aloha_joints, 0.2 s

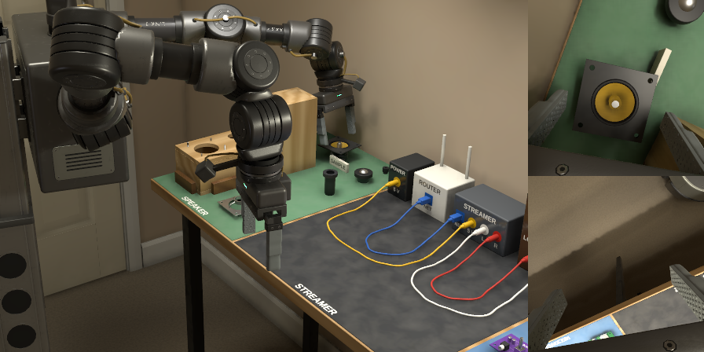R joints 18 130 -28 112 -70 32 102, 259 -627 1072, 0 0 -100, 0 100 0, 110. L joints 92 -2 -133 21 -56 48 -114, 738 166 868, 10 -22 -97, -90 -43 1, 99. Torso joints 685. Camera -123 -1767 1782, 29 85 -44, 95 -32 0
[1.597, -0.028, -2.324, 0.374, -0.984, 0.830, -1.994, 0.90, 0.321, 2.261, -0.494, 1.952, -1.222, 0.561, 1.772, 1.00, 0.685]

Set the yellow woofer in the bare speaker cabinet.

[1.572, -0.041, -2.363, 0.355, -0.933, 0.851, -1.957, 0.90, 0.322, 2.261, -0.494, 1.952, -1.222, 0.561, 1.772, 1.00, 0.685]
